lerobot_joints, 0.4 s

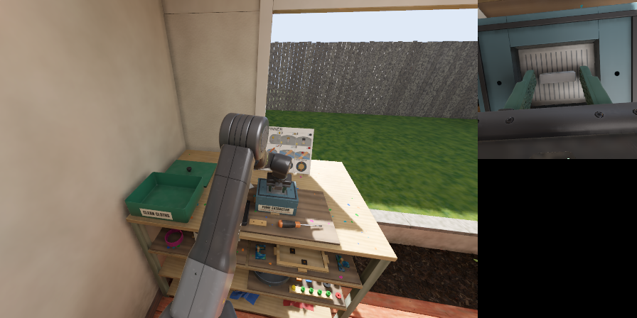R joints 47 52 68 7 38 -16, 484 -524 957, 30 -21 -93, -57 -82 0, 56. Torso joints 512. Camera -87 -41 1577, 77 -36 -52, -43 -90 0
{"j1.pos": 46.9, "j2.pos": 51.8, "j3.pos": 68.4, "j4.pos": 6.8, "j5.pos": 38.5, "j6.pos": -16.3, "grip.pos": 51, "t1.pos": 511.7}

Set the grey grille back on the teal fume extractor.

{"j1.pos": 46.1, "j2.pos": 48.3, "j3.pos": 68.0, "j4.pos": 6.3, "j5.pos": 42.4, "j6.pos": -15.9, "grip.pos": 51, "t1.pos": 511.7}
